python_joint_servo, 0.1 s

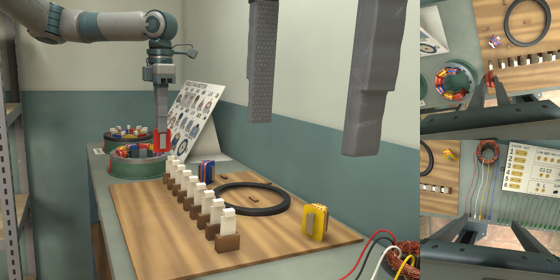R joints 80 51 -78 130 -92 97 -102, 467 -234 286, 0 0 -100, 0 -100 0, 128. L joints 50 67 -60 115 74 -90 44, 500 411 167, 0 0 -100, 0 -100 0, 24. Torso joints 833. Base. Camera 286 -477 331, 36 91 -21, 93 -37 3
right.servo_j([1.404, 0.899, -1.367, 2.266, -1.605, 1.689, -1.786])
right.gripper.move(0.128)
left.servo_j([0.881, 1.165, -1.042, 2.004, 1.288, -1.568, 0.765])
left.gripper.move(0.024)
torso.move(0.833)
base.move(0.000, 0.000, 0.000)

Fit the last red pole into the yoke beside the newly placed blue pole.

left.servo_j([0.830, 1.246, -0.998, 1.881, 1.319, -1.502, 0.967])
left.gripper.move(0.000)
